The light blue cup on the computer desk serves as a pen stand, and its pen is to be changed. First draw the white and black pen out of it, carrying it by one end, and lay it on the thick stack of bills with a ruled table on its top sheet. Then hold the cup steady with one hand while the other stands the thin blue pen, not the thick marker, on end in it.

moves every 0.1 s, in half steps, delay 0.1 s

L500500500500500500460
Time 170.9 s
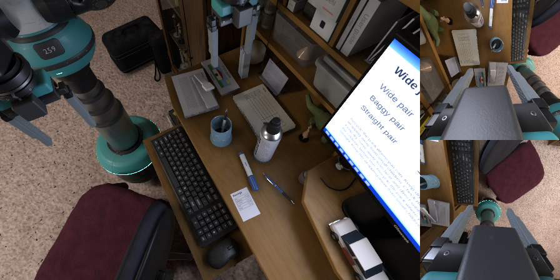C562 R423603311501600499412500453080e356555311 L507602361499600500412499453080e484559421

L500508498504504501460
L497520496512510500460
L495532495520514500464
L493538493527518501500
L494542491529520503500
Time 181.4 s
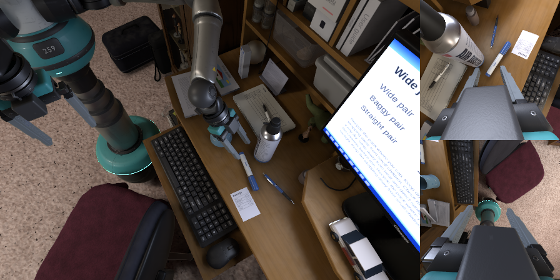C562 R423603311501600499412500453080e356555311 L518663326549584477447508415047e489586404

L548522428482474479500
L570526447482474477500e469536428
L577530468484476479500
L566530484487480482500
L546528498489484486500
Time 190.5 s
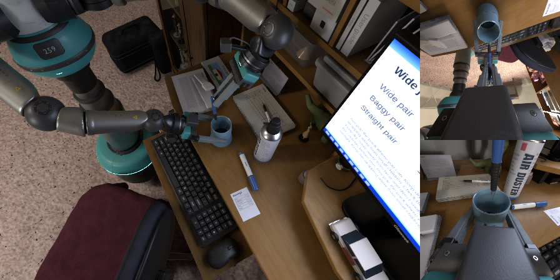C562 R506671350591541507508500400068e390620335 L497632351443581486522498402009e490586413

L500564500504500499500e499512496
L502582500504500499500
L502586500504500499500
L502574500
L500556500502498498500
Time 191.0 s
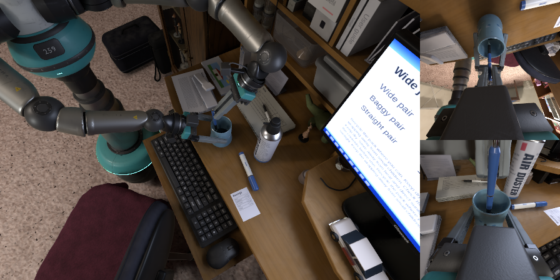C562 R506671350591541507508500400068e390620335 L497651352443582489522501402009e489591410

L498536498
L498522500
L498512500
hold
hold
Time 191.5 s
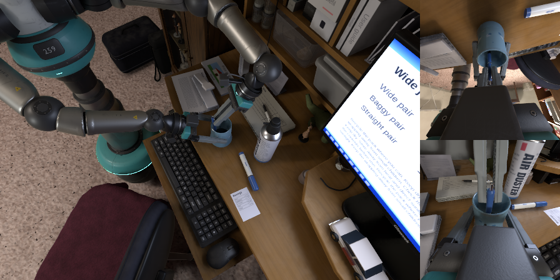C562 R506671350591541507508500400068e390620335 L497657351444582488523501403009e489594409

L500504500500500500517
hold
L500504500
hold
hold
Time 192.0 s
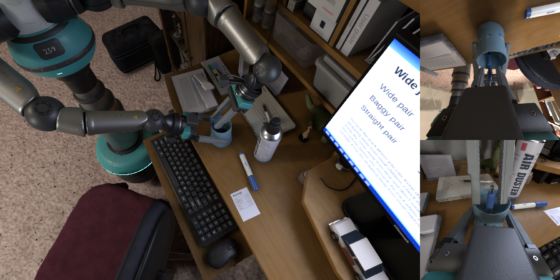C562 R506671350591541507508500400068e390620335 L497658351444582488522501403026e489594409

hold
L504488501500500500524
L511470502
L519452505
L523442506
R500500500500500500512 L523444504
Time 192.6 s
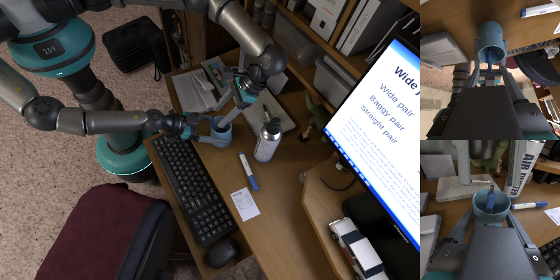C562 R506671350591541507508500400068e390620335 L500651352444582488523501403050e489593409

L519452503
R489496498 L513468502
R471486497 L504486501
R454478494
R444476496
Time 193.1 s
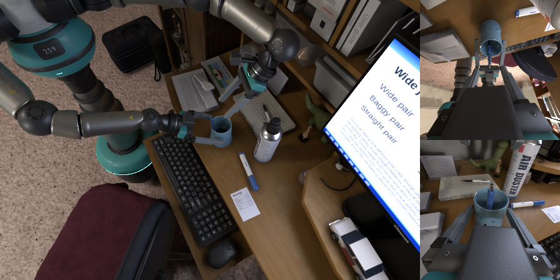C562 R502669350591541507508500400080e387620332 L503642353444582488522501403050e489589407

R447476498e456486451
R453480496e467484461
R467486498
hold
hold
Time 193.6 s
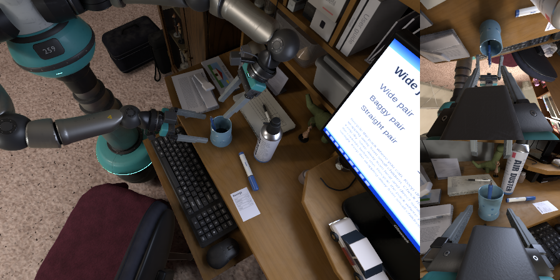C562 R490664349591541507508500400080e377616320 L503642353444582488522501403050e489589407

hold
R500500500
hold
hold
hold
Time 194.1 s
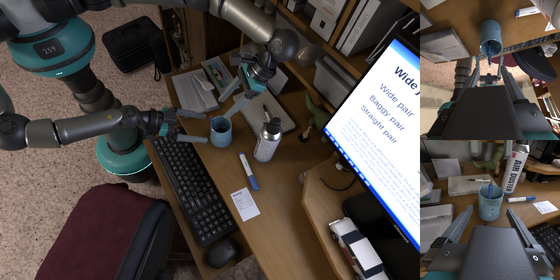C562 R490664349591541507508500400080e377616320 L503642353444582488522501403050e489589407

hold
hold
hold
hold
hold
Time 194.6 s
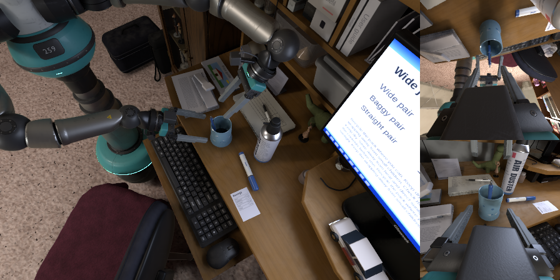C562 R490664349591541507508500400080e377616320 L503642353444582488522501403050e489589407

done
